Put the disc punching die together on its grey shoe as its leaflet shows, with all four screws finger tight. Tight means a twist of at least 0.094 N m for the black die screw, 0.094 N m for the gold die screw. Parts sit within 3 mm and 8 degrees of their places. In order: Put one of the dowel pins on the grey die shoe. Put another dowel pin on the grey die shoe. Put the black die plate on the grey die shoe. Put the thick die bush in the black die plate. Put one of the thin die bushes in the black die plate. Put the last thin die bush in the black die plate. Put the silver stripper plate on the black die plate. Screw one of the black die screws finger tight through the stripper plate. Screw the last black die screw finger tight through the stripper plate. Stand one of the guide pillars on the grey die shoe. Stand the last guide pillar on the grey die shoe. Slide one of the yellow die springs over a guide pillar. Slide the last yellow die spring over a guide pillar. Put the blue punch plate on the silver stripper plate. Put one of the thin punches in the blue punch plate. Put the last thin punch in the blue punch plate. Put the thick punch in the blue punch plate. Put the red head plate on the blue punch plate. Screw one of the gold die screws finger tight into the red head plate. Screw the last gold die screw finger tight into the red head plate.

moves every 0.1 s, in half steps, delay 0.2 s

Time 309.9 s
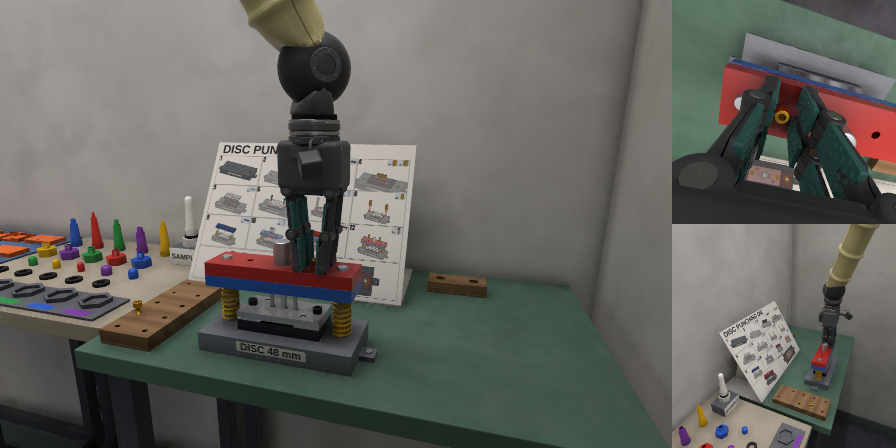C514 R495543382500600498403500523019e434385354

R500504502502386502500
R498502502502386502500
R496502502502388504500
R498502500500386504500e586490471
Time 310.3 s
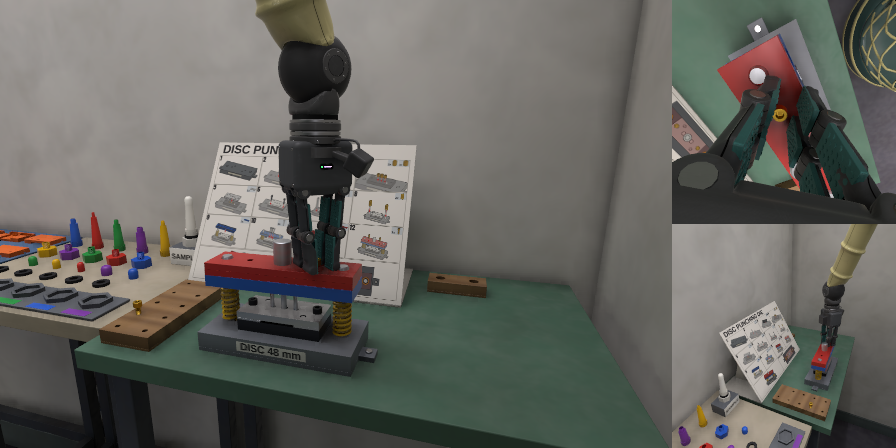C514 R495543382500600498418499442019e452379347

R498502500500386502500
R498502500502386502500
R498500500502386504500
R500500500500390502500
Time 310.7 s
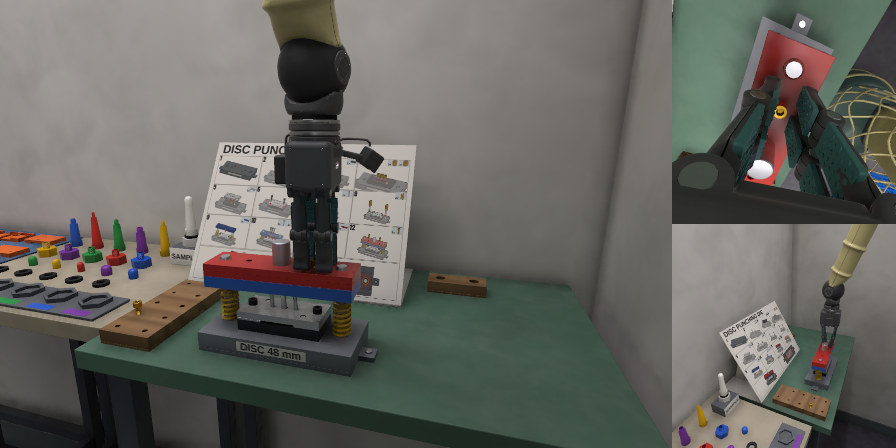C514 R495543382500600498490498401019e468376341

R500500500500390502500
R500500502500388502500
R504500504502388502500
R504502500502386502500e582514469
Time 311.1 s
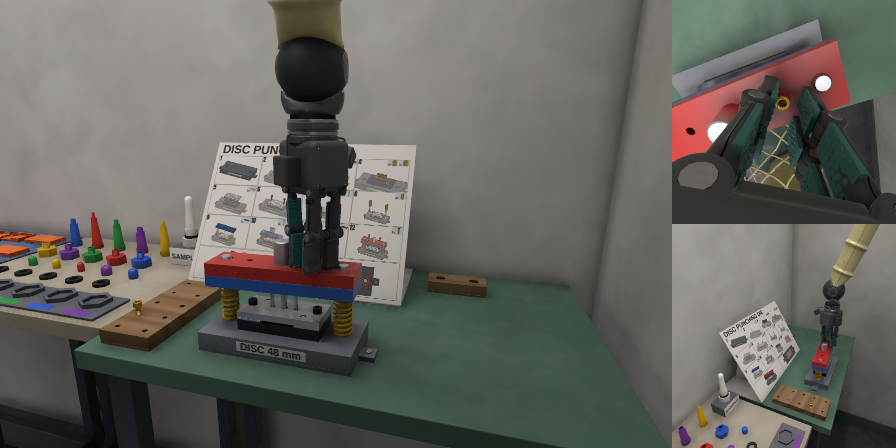C514 R494543382500600498567499426019e482376335

R500498500502388502500
R498498500502390502500
R500500502502390502500
R500500500502390500500e588532465
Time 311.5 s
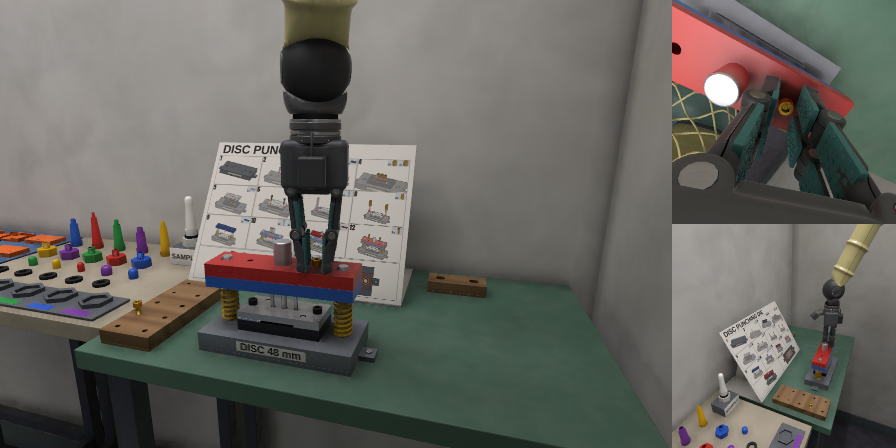C514 R494543382499600499600501501019e499378328

R500500500502388500500
R500498500500388502500
R500500502500390502500
R502500500502390502500
